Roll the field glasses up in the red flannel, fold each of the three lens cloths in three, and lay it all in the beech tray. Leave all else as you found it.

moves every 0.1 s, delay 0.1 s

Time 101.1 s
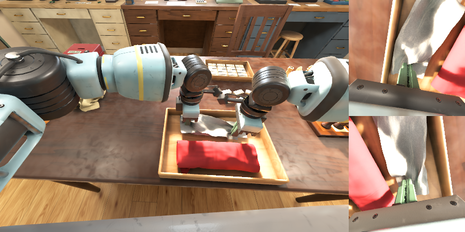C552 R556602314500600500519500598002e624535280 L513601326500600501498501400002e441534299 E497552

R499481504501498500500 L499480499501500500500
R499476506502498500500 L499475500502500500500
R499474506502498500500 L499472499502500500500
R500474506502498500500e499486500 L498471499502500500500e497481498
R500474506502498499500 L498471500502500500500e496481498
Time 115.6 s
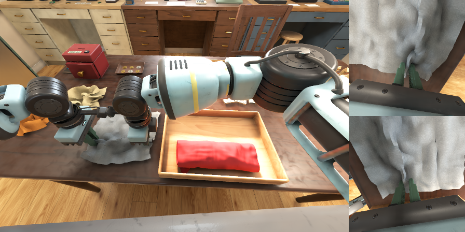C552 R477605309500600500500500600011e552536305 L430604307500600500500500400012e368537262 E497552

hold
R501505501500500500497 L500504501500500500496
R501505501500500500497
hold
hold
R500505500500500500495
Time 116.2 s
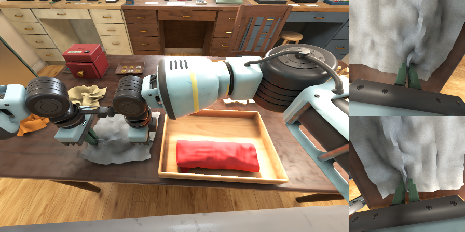C552 R477605309500600500500500600009e552536305 L430604307500600500500500400007e368537262 E497552

R500505500500500500495
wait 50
R501504500 L499503500
R501502500e500497500 L499501500
R500501501 L500500501500500500495
hold
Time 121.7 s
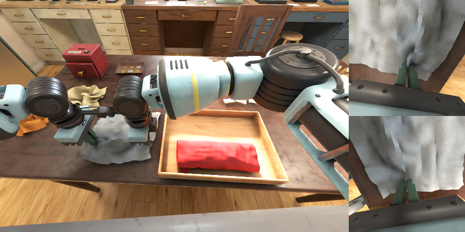C552 R477605308500600500500500600008e552535304 L430604307500600500500500400006e368537262 E497552

R501500500 L500500500
hold
R500501500
hold
hold
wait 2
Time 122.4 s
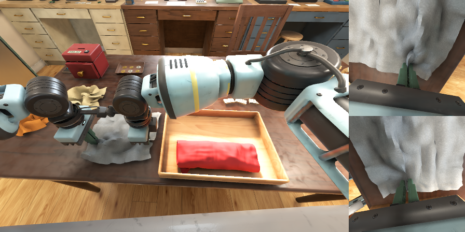C552 R477605308500600500500500600007e552535304 L430604307500600500500500400002e368537262 E497552

R500499500 L500499500
R500498500 L500497500500501500500
R500495500500501500500 L500496500
R500493500 L500494500499501500500
R500489498500502500500 L500490499499502500500e498493498
R500484495 L500484497e498491497
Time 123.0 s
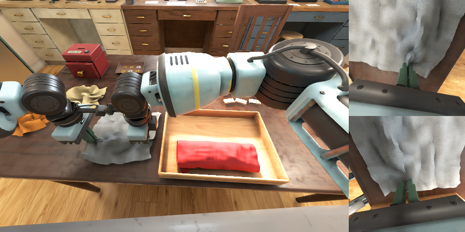C552 R477601308500600500502500600007e552533304 L430601307500600500498500400002e368536262 E497552

R500478492500501500500 L500477494500501500500e496491494
R501474489500502500500 L500472492500501500500e497489494
R501471487 L500469491500502500500
R500470487500501500500 L500467490
R500471486 L500468489
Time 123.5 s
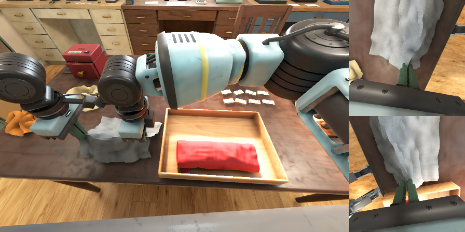C552 R477589303500600500504500600007e553527304 L430588303500600500495500400002e367531259 E497552

R500471486500501500500 L500469489
R501473487e500481496 L500471489500501500500
R500473487 L500472488
R499474487 L500473487e497489492
R499475487 L499474487e498488492
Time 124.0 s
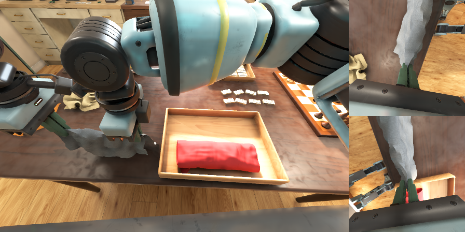C552 R477572295499600501506499600007e553516302 L429570296500600501494501400002e365525254 E497552

R499481489 L499480489e499491494
R499487492 L500487492
hold
R500502500 L500502500
R500507502 L500506502
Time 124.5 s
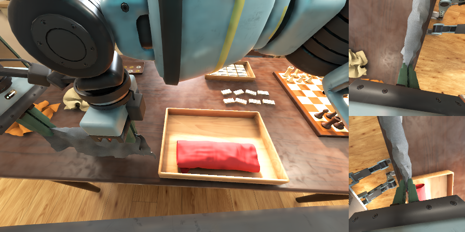C552 R477566292500600500505500600007e553513301 L429564293499600500494500400002e365522252 E497552

R500509503 L500509503
R500509503 L500510503
R500510504 L500510504
R501510508 L500509508
R501509513 L501509512
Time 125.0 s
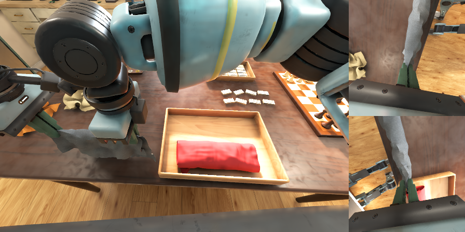C552 R477571293500600500505500600007e553515301 L429568294499600500494500400002e365524253 E497552

R501509517 L501509517
R501510519 L501510520
R501512520498500500500 L501513520498500500500
R502515521496500500500 L501515519496500500500
R502518521494500500500e501515504 L501517520494500500500
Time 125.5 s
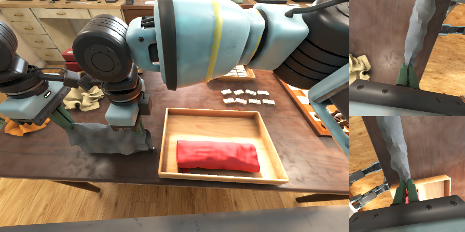C552 R477577303500600498505502600007e554520303 L430574304500600498494498400002e368526259 E497552

R501519521493500501500e499515503 L501519521493500500500e513501519
R501520520493500501500 L501520520492500501500e514503520
R501519520493500500500 L501520520493500501500e515506521
R501518520493500500500 L502520521494500500500
R501518520494500501500 L501520523494500500500
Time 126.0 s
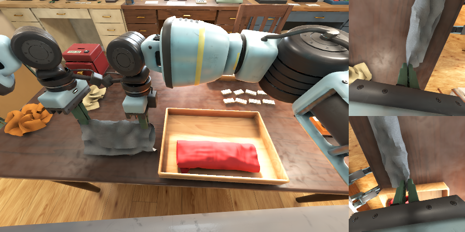C552 R478587314499599484505516599007e553529304 L430584315499599484494484401002e375528269 E497552

R501517519495500501500 L501521523494500500500
R501516519495500500500 L501521523495500501500
R501516516495500500500 L501519520496500501500
R501515513496500500500 L501518515496500500500
R500514510497500500500 L501516511496500500500
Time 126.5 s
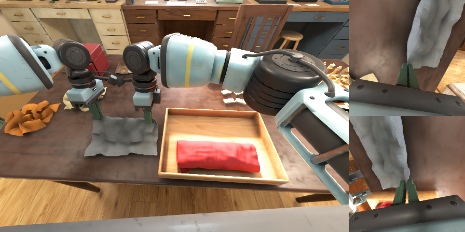C552 R479597324499596473505527596007e548539304 L431596328499596473495473404002e386535281 E497552

R500514507497501500500 L500515508497500500500
R500512505498500500500 L500512505498500500500
R500509503499500500500 L500509503
R500505501
hold
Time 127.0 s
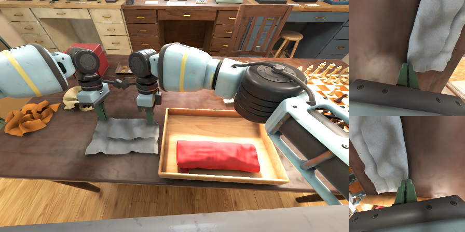C552 R479602326498595469505531595002e545543303 L431602330499595470495470405002e390538284 E497552

L500500500
L500500500499500500500
hold
hold
R500501500501500500510 L500501500502500500510
R500501500502500500520 L500501500503500500520
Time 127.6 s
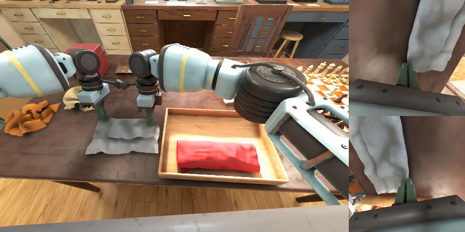C552 R479603326498595470505530595002e545543303 L431602330498595469495469405002e389538284 E497552

R500498501504500500500 L500498501504500500500e496494497
R500495502505499500504 L500495502505500500509
R500492502506499500500e506488501 L500492501506500500500
R500490501506500500504 L499490501506499500504
R500489498506500500500 L500489498507499500500
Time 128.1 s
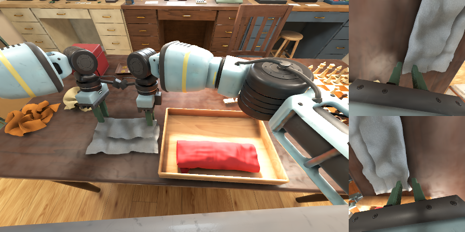C552 R479600327499598478505522598029e548539304 L431600331498598478495478403030e386535281 E497552

R500490494507500500504 L502490493507500500504
R499491490507500500500 L503491487507500499500
R499493486507499500504 L503493483507500499503
R499497483506499499500 L503497480506500500500
R499501482506500499503 L505501478506499500504
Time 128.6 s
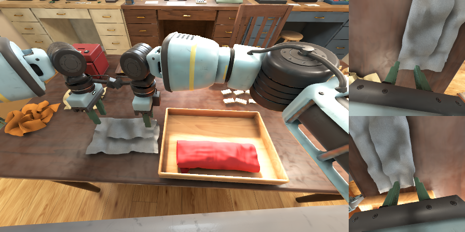C552 R479596323499599490504510599037e552535304 L432595326499600490495490401037e380533275 E497552

R498505483506500500500 L505505479506499499500
R499507484505500500503e502496500 L504507481505500499503e488500487
R499508488504500500500e499497500 L503508485504500500500
R500508492503500500500e500499500 L502508490503500500500
R500509496 L501509496
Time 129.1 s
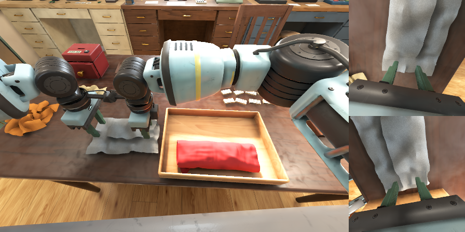C552 R478598315500600501504499600043e553532304 L434598315500600501496501400044e374533269 E497552

R500511499 L499510499
R500512500 L500512500
R500512500 L500512500
R500510500 L500509500
R500507500 L499507500
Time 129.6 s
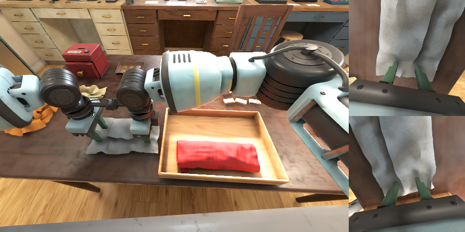C552 R478605314500600502504498600043e553535304 L435604314500600502496502400044e373536268 E497552

R500506500
L500506500
hold
hold
R500506501501500500495 L499506501501500500494
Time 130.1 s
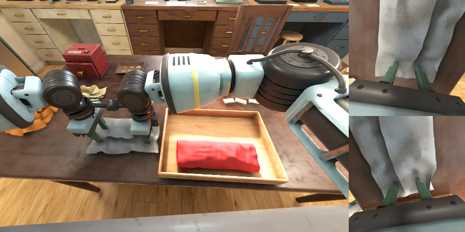C552 R478605314500600501504499600043e553536305 L435604314500600501496501400044e373536269 E497552

R500506502501500500490 L499506502501500500490
R500506503
R500506504500500500493 L500506503500500500492
R501506504 L500506504
R501505504501500500494 L499506504501500500495
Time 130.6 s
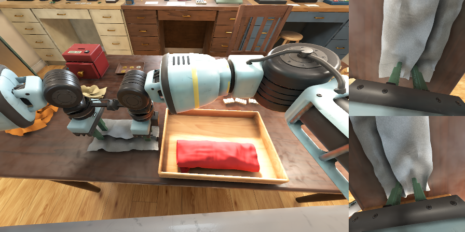C552 R478605315500600501504499600027e553536305 L435604315500600501496501400026e373537269 E497552

hold
R500505503500500500495 L499506502500500501493
R500505504 L499506503
R500505504500500499493 L499505503500500500494
R501505504 L499505503
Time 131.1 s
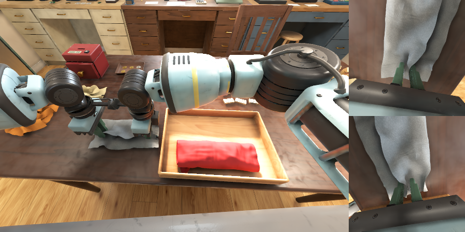C552 R478605316499600502504498600012e553536305 L435604316500600502496502400012e374537270 E497552

R501505503500500500496 L499505503501500500496
R501505504 L500505503
L500505503
R501505503 L499505503
R501505504 L499505503
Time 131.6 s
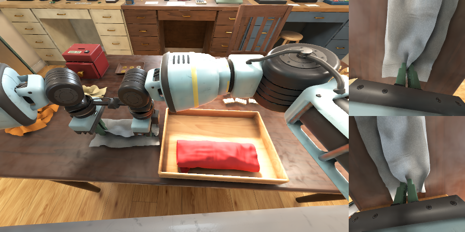C552 R478605317500600502504498600006e553536305 L435604317500600503496503400007e374537270 E497552

R500505504500500500495
L499505502499500500500
R501503501499500500500 L499503501498500500500
R501500501498500500500 L499500501498500500500
R501497501 L500497501
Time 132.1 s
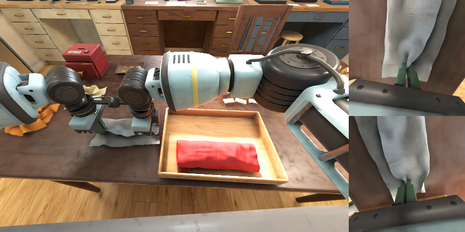C552 R478605317500600501504499600002e553536305 L435604317500600501496501400006e374537270 E497552

R500495500 L500494501500500500495
R500495500 L500495500
hold
hold
R500500500
hold
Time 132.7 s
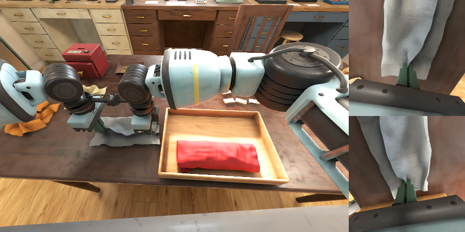C552 R478603317500600500504500600002e553536304 L435602317500600500496500400002e375536270 E497552

hold
R500497500 L500497500
R500492500 L500493500
R500487500501500499500e499488499 L500488500501500500500
R500485500 L500485500502500500500
R500482500502500500500 L501482500e499489498
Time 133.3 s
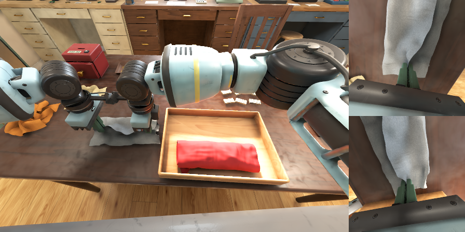C552 R478600317500600501504499600002e553533304 L435599317500600501496501400002e374535269 E497552

R501480500 L502480501501500500500
R503478500502500500500 L503478501502500500500
R504477500 L504477500502500500500
R504477501502500499500 L504476501502500500500
R505478501502500500500 L506478501502501500500
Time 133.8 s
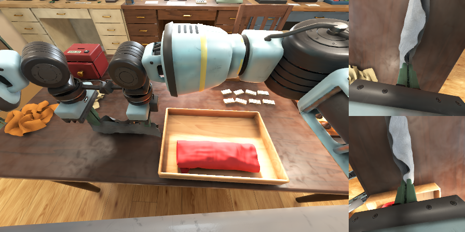C552 R479588317500600504504496600002e555527304 L436588317500600504496504400002e374530269 E497552

R509480501502500500500 L509479502502501500500
R513481502503500500500e513485498 L513481502502500500500
R517482503503501500500e517484498 L517482503503500500500e511487508
R521483503502501500500 L521484503503500500500
R524487503502500499500 L524487504503500500500
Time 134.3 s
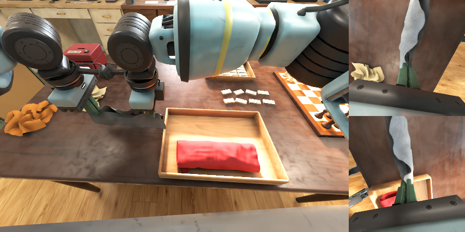C552 R486576318500600510505490599002e563518303 L443576318500600509495509401002e379523272 E497552

R527492504502500499500 L526492505503500499500
R529496505503500500500 L528496505503500499500
R531498505503500500500 L532499505503500500500
R536500505502500500500e534497494 L537500506e527494520
R541501506502500499500 L541500507502501500500e532493521
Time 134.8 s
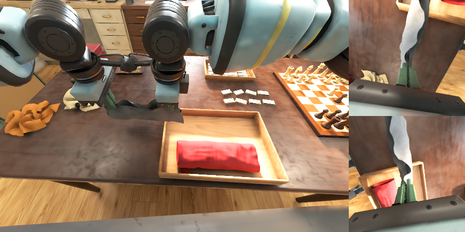C552 R502573320501599514505486599002e579517301 L458573321500599514496514401002e390521282 E497552

R545500507503500500500 L544500508503501499500e536494521
R547500507503501500500 L547500508503500499500
R548500507 L548499508503500500500
R549501507502500499500 L548500507503500500500
R548500507e540504479 L547500507
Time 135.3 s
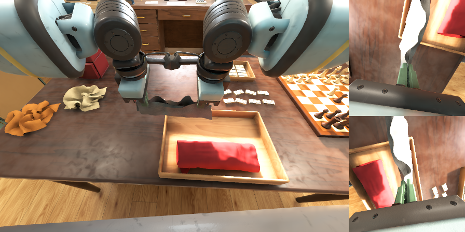C552 R527573324501598518505482598002e603519293 L483573325501598519495519402002e411519292 E497552

R546500507502500500500e538504477 L546500507502500499500
R543500507502500500500e534505477 L543500507503500500500
R539500506502500499500 L539501506503500500500
R533500505502500499500 L533500505e531499503
R527500504502501500500 L527500505502501499500e525497501
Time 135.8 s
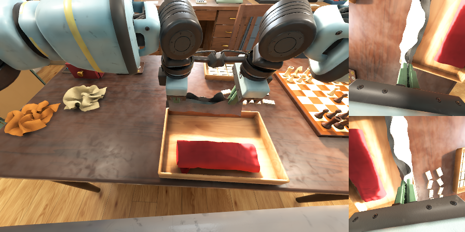C552 R548573326501598522505478598002e617521283 L504573328501598522495522403002e429519296 E497552

R520500503502501500500 L519500503
R512500502 L512500502
R505500501 L505499501501500500500
hold
R500500500
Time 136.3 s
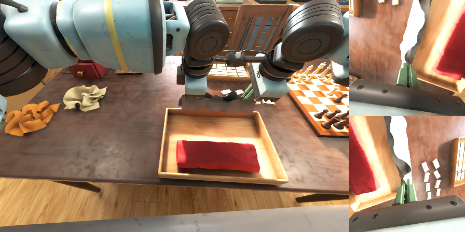C552 R558574328501597524506476597002e624523277 L514573330501597524495524403002e438518297 E497552

hold
hold
hold
R500501500503500500500 L500502500502500500500
R500503499505500500500 L500503500505500500500
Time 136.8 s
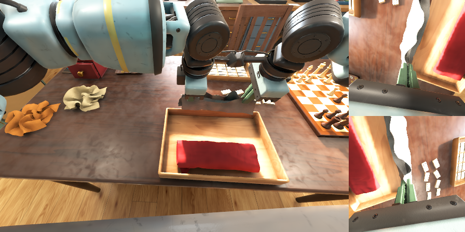C552 R558574328501597524506476597002e624523277 L514573330501597525495525403002e438518296 E497552

R500506499508500500500 L500505499508500500500
R500508499511500500500 L500508499511500499500
R500510498513500499500 L500510499513500499500
R500511498514500499500 L500510498514500499500
R500511498513500499500 L500511498514500499500
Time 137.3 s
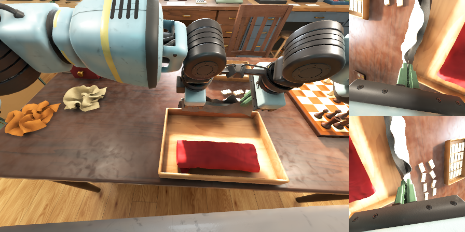C552 R558578327503591542505458590002e628526274 L514577329502591542495542410002e436518296 E497552

R500511499512500500500 L500511499512500499500
R500512499510500500500 L500512499510500500500e505500500
R500512499509500500500 L500513499509500500500e506500500
R500513499507499500500 L500512499507500500500
R500513498506499500500e500505499 L500512498506500500500
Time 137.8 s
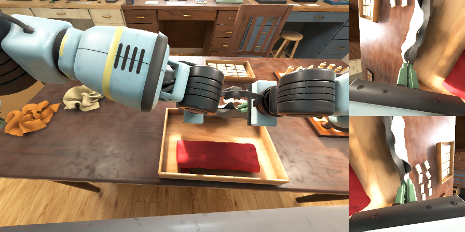C552 R558583327503581558505441581002e629531273 L513583329503581559496559419002e437518296 E497552

R500513497504500500500e500504500 L500513497504500500500
R500512496 L500513495502500500500
R500511495501500499500 L500511495501500500500
R500508495 L500508496
R499504497501500500500 L499504498
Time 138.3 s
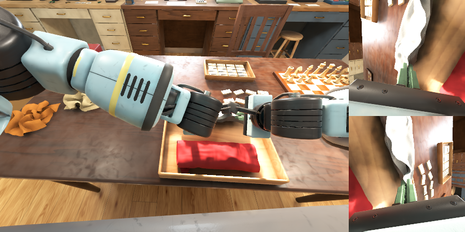C552 R558590325503577564504436577002e630534273 L514589327503577564496564423002e439521297 E497552

hold
L500500500
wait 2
R500501499499500500500 L500501498
R500503497 L500503496
R500505495498500500500 L499505493499500500500
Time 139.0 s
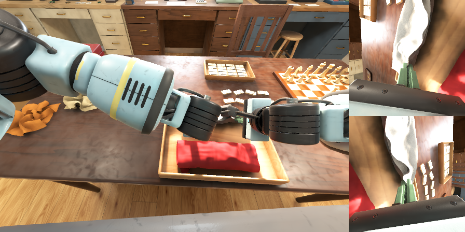C552 R558591324503577564504436577002e630535273 L513591326503577564496564423002e440522297 E497552

R500506493498500500500 L499506491497500500500
R500507492497500500500 L500507490497500500500
R500507492497500500500 L500507491497500500500
R500507492496500500500 L500508491496500500500
R500508492495500500500 L499507492495500500500
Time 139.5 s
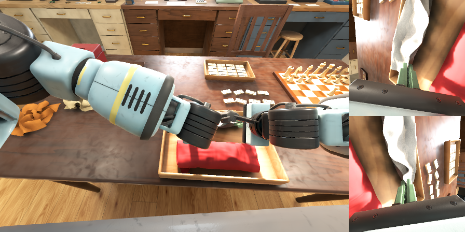C552 R557595320503580560504440580002e630536273 L513594321503580560496560420002e440524298 E497552

R499508493494500501500 L499507493494500500500
R499507494494500501500 L500508494493500501500
R500507495494500500500 L500508495494500501500
R500507495494500500500 L500507495494500500500
R500507496494500500500 L499506496494500500500
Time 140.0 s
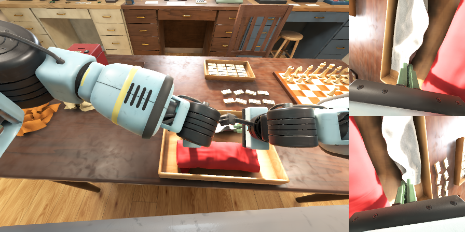C552 R557598317503585552505448585002e630536273 L513598318502586552495552415002e439526298 E497552

R500506497495500500500 L500506497495500500500
R500505498496500500500 L500505497496500500500
R500503498497500500500 L500503498497500500500
hold
L500501500
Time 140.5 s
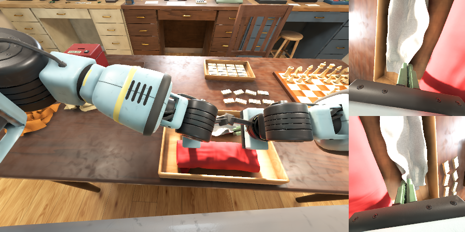C552 R557601315502590544505456590002e629537274 L513601316502590544495544410002e438528298 E497552

L500501500
Le502495499
hold
hold
hold
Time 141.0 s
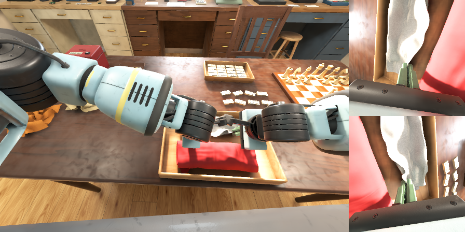C552 R557603315502590544505456590002e629537274 L513603316502590544495544410002e439529299 E497552

R500500500
hold
R500501500 L500501500
R500502500
R500502500 L500502500
R500502500501500500510 L500502500501500500510
R500501500
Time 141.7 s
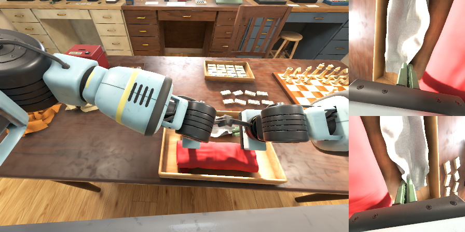C552 R557603315502590544505456590002e629537274 L513603316502590544495544410002e439529299 E497552

R500500499501500500509 L500500499501500500509
R500498498 L500499499
R500498497 L500499498
R500495498499500500500 L500496497499500500500
R500492498497500500500 L500492497497500500500
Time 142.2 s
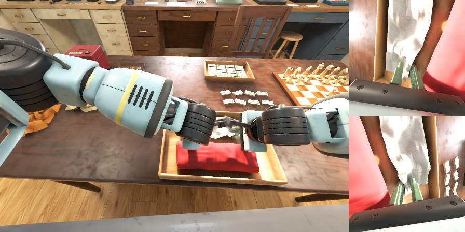C552 R557603314503589545505455589019e629537274 L513602316502589545495545411019e439529298 E497552

R499490498496500501500 L500489498495500500500
R499487498494500501500 L500487498494500500500
R500485498492500500500 L500485498492500501500
R501484499490500500500 L499484498490500501500
R502483500489500500500 L497483500489500500500
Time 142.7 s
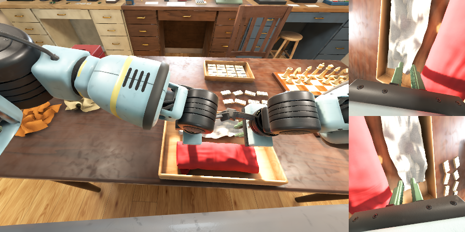C552 R557597313502593537505463593019e629534274 L513597314502593536495537407019e437526298 E497552

R502482502489500500503 L495482502489500500503
R504481503489500500500 L493480505489500501500
R506479504489500501500 L490480506489500501500
R508479505489500501500e499489499 L488479507489500501500e492493498
R509480506490500500500e498489501 L487480508490500501500e492493497
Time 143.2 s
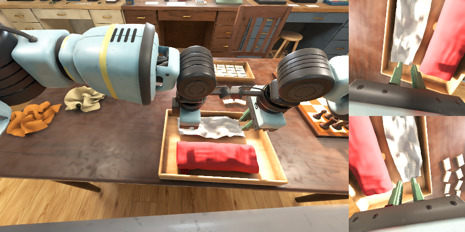C552 R559587314501599516505484599022e628529274 L510586316501599517495517402022e433524298 E497552

R508482505491500500500e498494501 L488482508491500500500e493495499
R507484504493500500503e498493501 L489485507493500500500
R506489503495500500500e498495501 L492489505495500501500
R504493503497500500500 L495492503497500500500
R502497501 L497498501498500500500
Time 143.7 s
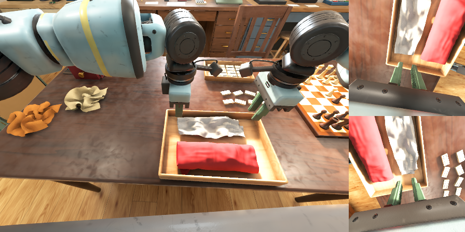C552 R563577317500600501505499600025e627525274 L504577320500600501494501400022e429521297 E497552

hold
R500500500
L500500500
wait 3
B500503500
B500508500
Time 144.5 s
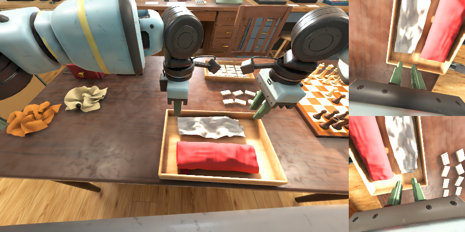C552 R563577317500600500505500600025e627525274 L503576320500600500494500400022e429521297 E497552

B500513500
B500517500
B500520500
B500523500
B500526500
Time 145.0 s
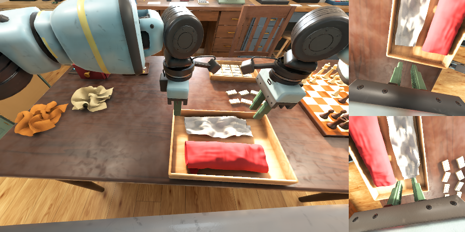C552 R563577317500600500505500600025e627525274 L503576320500600500494500400022e429521297 E497552

B500529500
B500532500
L500500500 B500534500
B500536500
B500537500
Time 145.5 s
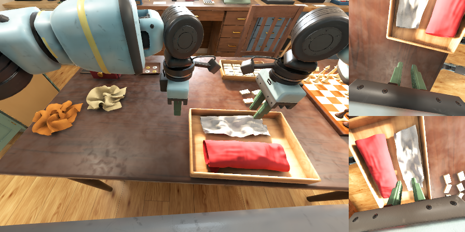C552 R563577317500600500505500600025e629525274 L503576320500600500494500400022e431521297 E497552

B500538500
B500538500
B500538500
B500538501
B500537501
